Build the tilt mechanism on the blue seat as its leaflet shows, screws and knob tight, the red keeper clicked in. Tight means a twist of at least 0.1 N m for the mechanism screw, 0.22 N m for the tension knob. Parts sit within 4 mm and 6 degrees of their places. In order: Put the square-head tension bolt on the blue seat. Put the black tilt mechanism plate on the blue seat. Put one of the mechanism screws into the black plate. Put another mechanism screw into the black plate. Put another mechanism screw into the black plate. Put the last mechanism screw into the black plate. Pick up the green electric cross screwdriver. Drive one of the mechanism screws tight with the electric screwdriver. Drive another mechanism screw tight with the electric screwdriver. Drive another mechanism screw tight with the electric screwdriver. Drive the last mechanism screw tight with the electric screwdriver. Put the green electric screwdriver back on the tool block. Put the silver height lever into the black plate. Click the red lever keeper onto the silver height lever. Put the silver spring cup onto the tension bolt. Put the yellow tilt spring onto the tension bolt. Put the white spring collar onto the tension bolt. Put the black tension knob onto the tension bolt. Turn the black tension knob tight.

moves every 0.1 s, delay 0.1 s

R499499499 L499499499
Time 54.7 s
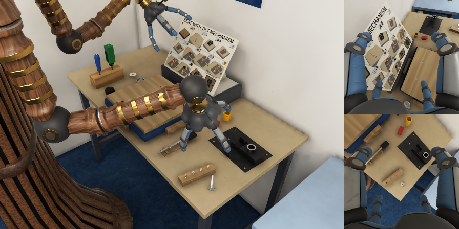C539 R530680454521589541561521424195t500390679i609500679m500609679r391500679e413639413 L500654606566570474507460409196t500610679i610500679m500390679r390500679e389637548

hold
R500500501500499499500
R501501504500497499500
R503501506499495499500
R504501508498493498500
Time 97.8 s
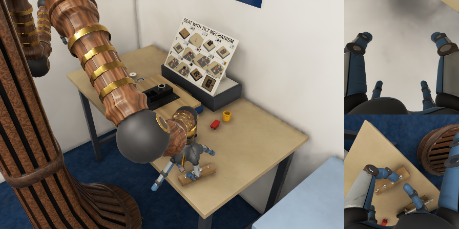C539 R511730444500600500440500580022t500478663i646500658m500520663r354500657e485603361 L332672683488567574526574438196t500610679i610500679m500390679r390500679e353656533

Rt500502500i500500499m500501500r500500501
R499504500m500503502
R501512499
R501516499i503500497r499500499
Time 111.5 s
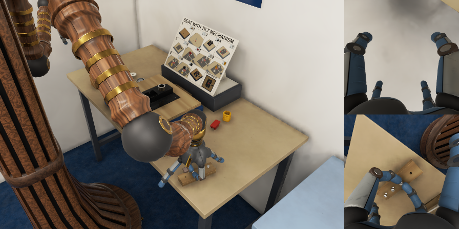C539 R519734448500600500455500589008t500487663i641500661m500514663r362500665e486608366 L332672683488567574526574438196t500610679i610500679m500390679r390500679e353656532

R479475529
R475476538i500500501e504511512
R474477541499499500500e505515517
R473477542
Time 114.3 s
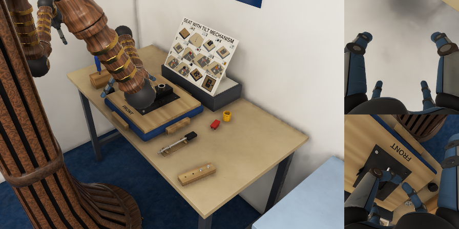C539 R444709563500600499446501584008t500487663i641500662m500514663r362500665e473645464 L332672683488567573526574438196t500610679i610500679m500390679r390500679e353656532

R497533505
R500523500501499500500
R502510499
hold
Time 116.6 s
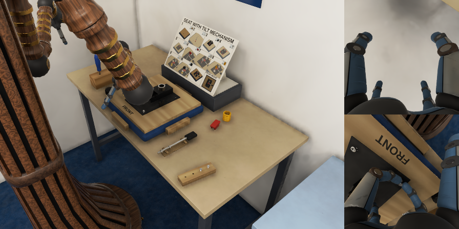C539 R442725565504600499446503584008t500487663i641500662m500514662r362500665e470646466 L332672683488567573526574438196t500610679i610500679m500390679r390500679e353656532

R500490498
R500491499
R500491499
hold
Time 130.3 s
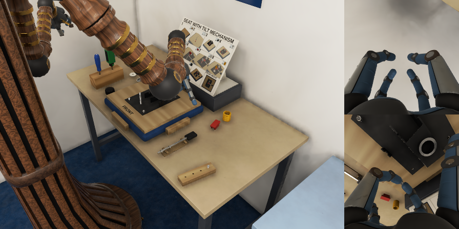C539 R503715564499600498582502558008t500487663i641500662m500514663r361500663e493634464 L332672683488567573526574438053t500536679i536500679m500464679r464500679e353656532

R500518509502503499500
R502508502
hold
R501499498
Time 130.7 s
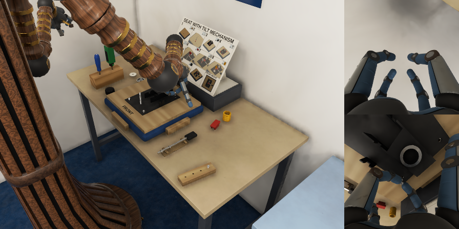C539 R502721569500600499584501554008t500487663i641500662m500514663r361500663e491634467 L332672683488567573526574438053t500536679i536500679m500464679r464500679e353656532

hold
hold
hold
R501499498
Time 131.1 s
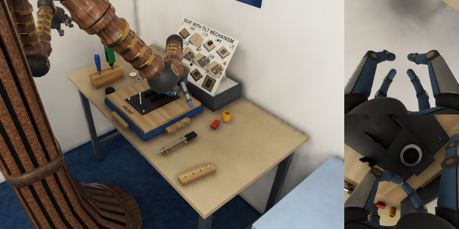C539 R503722569500600499584500554008t500487663i641500662m500514663r361500663e491634467 L332672683488567573526574438053t500536679i536500679m500464679r464500679e353656532

hold
hold
hold
R500503500499500502500
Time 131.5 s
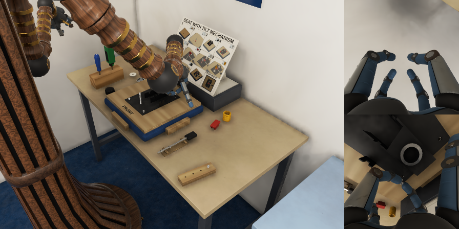C539 R503722569500600499584500555008t500487663i641500662m500514663r361500663e491634467 L332672683488567573526574438053t500536679i536500679m500464679r464500679e353656532

R500507501498500504500
R500508501498500503500
R500507499
R500506498
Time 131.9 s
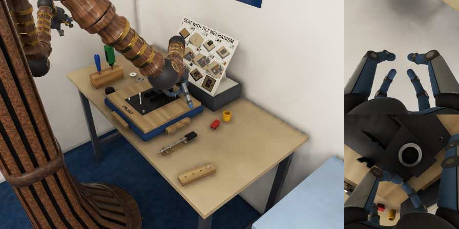C539 R503725570496600497584505554008t500487663i641500662m500514663r361500663e492633471 L332672683488567573526574438053t500536679i536500679m500464679r464500679e353656532

R499505498
hold
hold
hold
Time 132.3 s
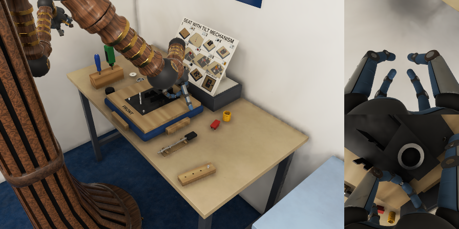C539 R503726569496600497584505554008t500487663i641500662m500514663r361500663e491633471 L332672683488567573526574438053t500536679i536500679m500464679r464500679e353656532

Ri501500499m500499500r498500498
Ri501500500m500499500r499500500
Rt500499500m500501500
Rt500498500i501500499m500502500r499500499
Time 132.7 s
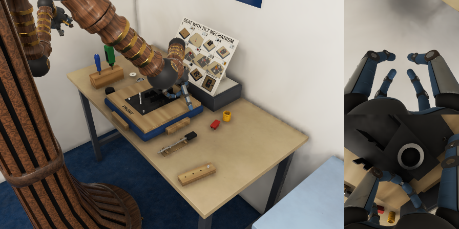C539 R503726570496600497584505554008t500486663i641500662m500515663r361500664e491633471 L332672683488567573526574438053t500536679i536500679m500464679r464500679e353656532

Rt500497500m500503500
Rt500496500i500500501m500504500r501500501
Rt500495500i502500498m500504500r497500497
Ri503500497r495500496
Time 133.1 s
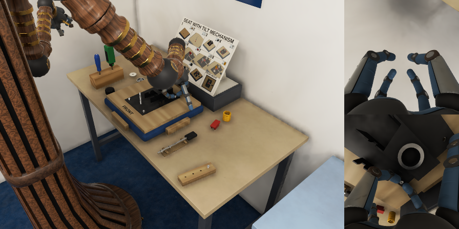C539 R503726569496600497584505554017t500482663i642500662m500519663r361500663e491633471 L332672683488567573526574438053t500536679i536500679m500464679r464500679e353656532

Ri504500497r494500495
hold
R500494498
R500484498r499500499
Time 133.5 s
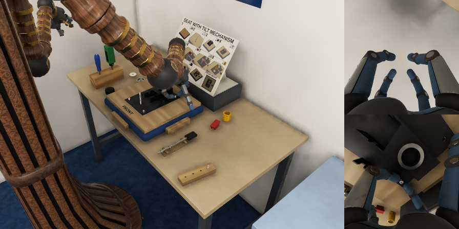C539 R503726569496600497584505554020t500480663i644500659m500520663r355500658e491633470 L332672683488567573526574438053t500536679i536500679m500464679r464500679e353656532

R502476491501499500500i501500499e507499488
R506472478501498500500e508502475
R509473465500497500500i501500499e505506466
R511475457500497500500e501508461
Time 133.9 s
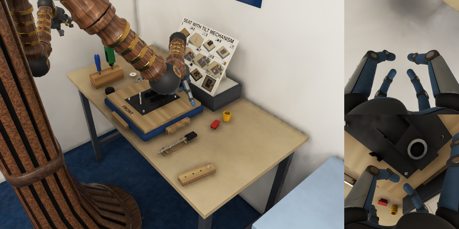C539 R505715561497600498582504557020t500480663i645500658m500520663r355500659e493635459 L332672683488567573526574438053t500536679i536500679m500464679r464500679e353656532

R512479454500497500500e498508459
R512484452500496501500e495507459
R513489451500496501500e494506459
R513494451499496500500e495503460
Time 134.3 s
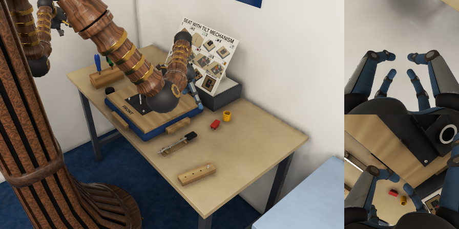C539 R511707541497600500579503561020t500480663i646500657m500520663r355500659e491639439 L332672683488567574526574438053t500536679i536500679m500464679r464500679e353656532

R513497451499496500500e506493457
R513499449499496500500e509489455
R514501447499496500500e502491455
R514502448500496500500e497492457
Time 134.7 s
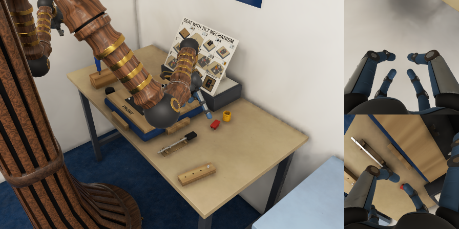C539 R517707520498600500575502566020t500480663i646500657m500520663r355500659e491636419 L332672683488567573526574438053t500536679i536500679m500464679r464500679e353656532

R514503449500496500500
R513506449499496500500
R513509450499496500500
R512512452500496500500
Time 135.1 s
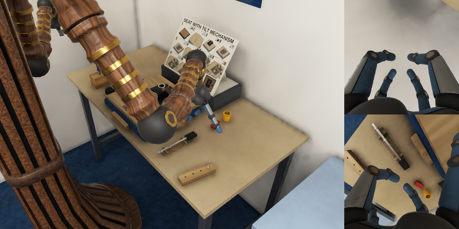C539 R523709498499600500570501571020t500480663i646500657m500520663r355500659e488632400 L332672683488567574526574438053t500536679i536500679m500464679r464500679e353656532

R512515452500496500500
R512517453499496500500
R512518453499496500500
R512518453500497499500
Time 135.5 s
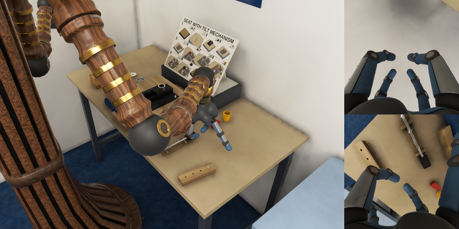C539 R529717477499600500566501575020t500480663i646500657m500520663r355500659e484627386 L332672683488567574526574438053t500536679i536500679m500464679r464500679e353656532

R512518454500497499500
R511518456500497500500
R510518463500498500500
R505519478500498500500
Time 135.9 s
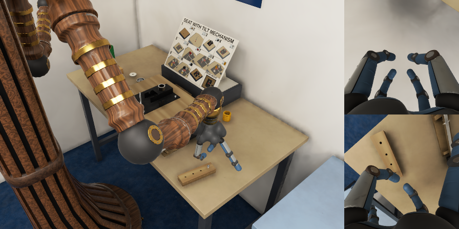C539 R535725459499600500563500578020t500480663i646500657m500520663r355500659e480622376 L332672683488567574526574438053t500536679i536500679m500464679r464500679e353656533

R502516490
R500508497499500499500
hold
hold
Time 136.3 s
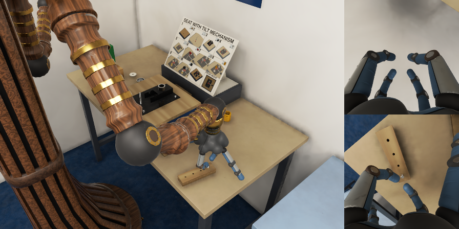C539 R536730456500600500562500579020t500480663i646500657m500520663r355500659e479623376 L332672683488567574526574438053t500536679i536500679m500464679r464500679e353656533

hold
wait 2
R498499500
hold
hold
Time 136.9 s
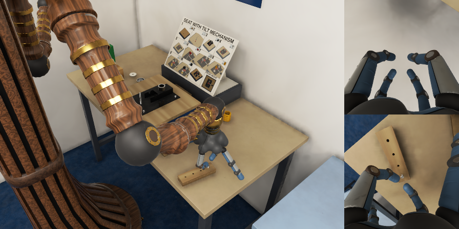C539 R535730456500600500562500579020t500480663i646500657m500520663r355500659e479623376 L332672683488567574526574438053t500536679i536500679m500464679r464500679e353656533

hold
R499509501
R498517501
R498517501
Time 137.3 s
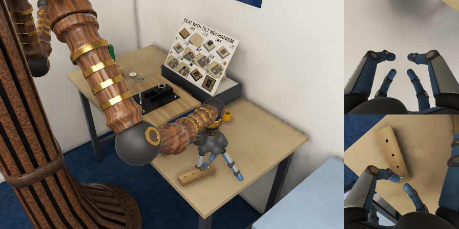C539 R535734456500600500562500579020t500480663i646500657m500520663r355500659e479624378 L332672683488567574526574438053t500536679i536500679m500464679r464500679e353656533

R499513501
R499507500
hold
hold
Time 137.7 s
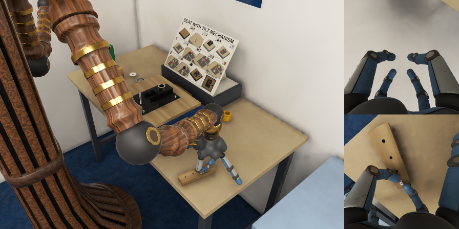C539 R535738457500600500562500579020t500480663i646500657m500520663r355500659e479626379 L332672683488567574526574438053t500536679i536500679m500464679r464500679e353656533

hold
Rt500503500m500497500
Rt500505500m500495500
Rt500505500m500495500
Rt500505500m500495500
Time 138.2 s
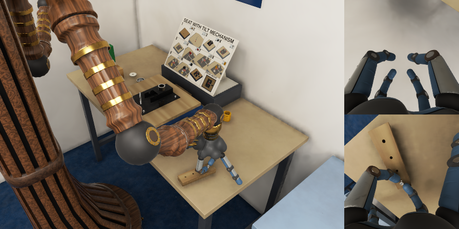C539 R535738457500600500562500579014t500484663i646500657m500517663r355500659e479626379 L332672683488567574526574438053t500536679i536500679m500464679r464500679e353656533

Rt500505500m500495500
Rt500505500m500495500
Rt500500499i499500501m500499498r499500499
Ri497500502r500500499
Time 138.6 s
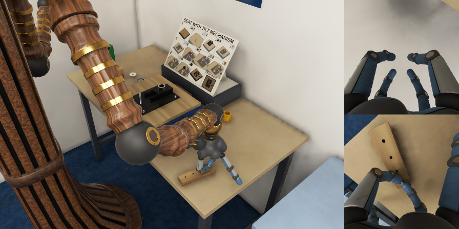C539 R535737457500600500562500579006t500488664i646500657m500514665r355500659e479626379 L332672683488567574526574438053t500536679i536500679m500464679r464500679e353656533

Ri497500503r501500500
Ri497500502m500499499
Ri498500502
Rr496500496
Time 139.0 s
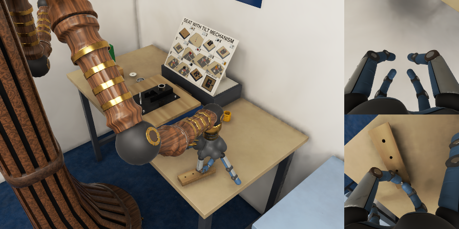C539 R535738457500600500562500579008t500486663i642500661m500514663r361500664e479626379 L332672683488567574526574438053t500536679i536500679m500464679r464500679e353656533

hold
R499497500
R499488501
R498478504
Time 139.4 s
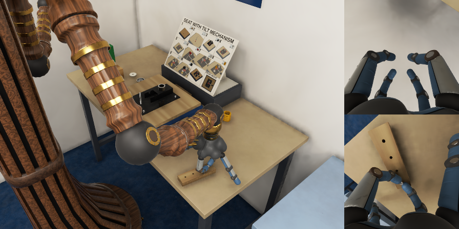C539 R535737457500600500562500579008t500486663i642500661m500514663r362500665e479625379 L332672683488567574526574438053t500536679i536500679m500464679r464500679e353656533

R492475518e507496500
R486476533
R483478542
R483479545
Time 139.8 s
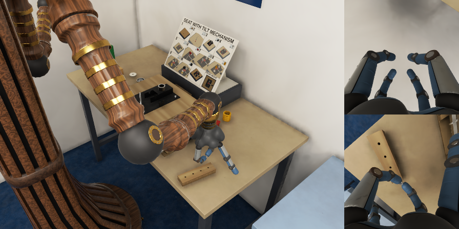C539 R531726467500600500562500579008t500486663i642500661m500514663r362500665e482625382 L332672682488567574526574438053t500536679i536500679m500464679r464500679e353656533

R483479546
R482478546
R482478545500499500500
R481479545
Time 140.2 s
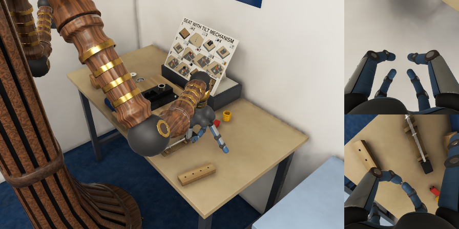C539 R524717487500600500562500579008t500486663i642500661m500514663r362500665e486630393 L332672683488567574526574438053t500536679i536500679m500464679r464500679e353656533

R482480545
R482482546
R482484547
R481487547
